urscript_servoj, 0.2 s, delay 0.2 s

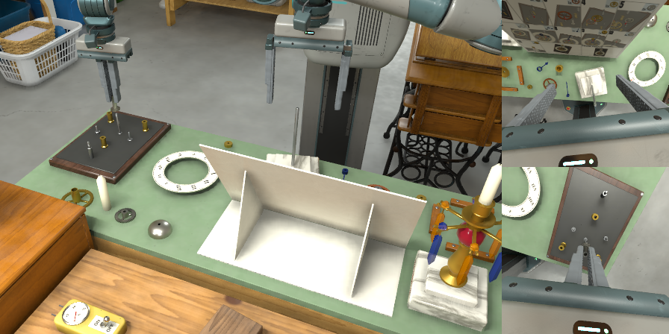R joints 19 120 -47 120 105 -55 8, 316 -619 143, 0 0 -100, 0 -100 0, 11. L joints 101 3 -77 93 -78 102 -88, 512 -99 302, 0 0 -100, 0 -100 0, 128. Torso joints 663. Base. Camera 1381 -69 788, -78 -12 -61, -17 99 1
servoj([0.3338, 2.0920, -0.8279, 2.0884, 1.8368, -0.9686, 0.1366]) # right
rq_move(234) # right
servoj([1.7564, 0.0582, -1.3520, 1.6282, -1.3689, 1.7849, -1.5294]) # left
rq_move(0) # left
set_torso([0.663])
set_base([0.000, 0.000, 0.0000])

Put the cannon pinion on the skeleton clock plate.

servoj([0.3345, 2.0897, -0.8470, 2.0952, 1.8228, -0.9518, 0.1417]) # right
rq_move(255) # right
set_base([0.000, 0.000, 0.0003])
